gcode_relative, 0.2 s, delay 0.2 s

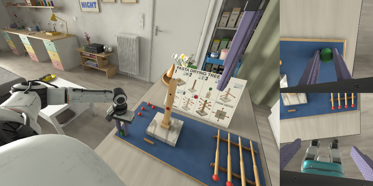R 372 22 509, 0 0 -100, 0 -100 0, 128. L 378 445 26, -1 0 -100, -43 90 1, 30. Base. Head 45 36. Camera 132 62 624, 57 57 -59, 71 -71 0

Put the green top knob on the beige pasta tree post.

T2 G91 G1 X2.9 Y-2.8 Z25.4 A0.0 B0.6 C2.5 S0.1
